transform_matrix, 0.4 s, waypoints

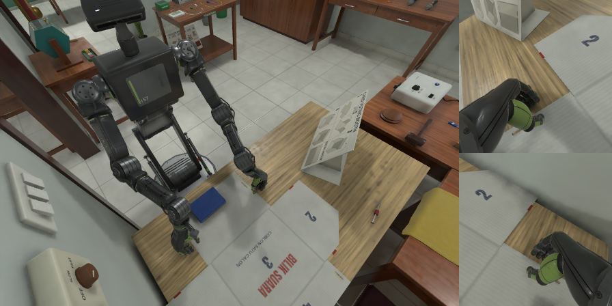R 636 -210 31, 23 35 -91, 13 -94 -33, 26, tips 15 27 124, 21 67 125, 4 68 125, -12 68 122, -27 70 109. L 619 163 27, 24 -32 -92, -5 -95 32, 26, tips 15 -26 125, 21 -68 125, 4 -68 125, -12 -68 121, -27 -70 109. Base. Camera 912 -191 939, -49 34 -80, 62 78 -5
right matrix: 0.964 0.130 0.230 0.636 0.043 -0.937 0.348 -0.210 0.261 -0.325 -0.909 0.031; gripper: 0.026; thumb: 0.015 0.027 0.124; index: 0.021 0.067 0.125; middle: 0.004 0.068 0.125; ring: -0.012 0.068 0.122; little: -0.027 0.070 0.109
left matrix: 0.970 -0.048 0.237 0.619 0.032 -0.945 -0.325 0.163 0.240 0.323 -0.916 0.027; gripper: 0.026; thumb: 0.015 -0.026 0.125; index: 0.021 -0.068 0.125; middle: 0.004 -0.068 0.125; ring: -0.012 -0.068 0.121; little: -0.027 -0.070 0.109
base: 0.000 0.000 0.000

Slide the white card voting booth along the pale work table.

right matrix: 0.965 0.129 0.229 0.632 0.043 -0.937 0.348 -0.213 0.260 -0.326 -0.909 0.022; index: 0.021 0.067 0.126
left matrix: 0.970 -0.048 0.237 0.618 0.032 -0.945 -0.324 0.156 0.240 0.322 -0.916 0.018; middle: 0.004 -0.068 0.126; ring: -0.012 -0.069 0.122
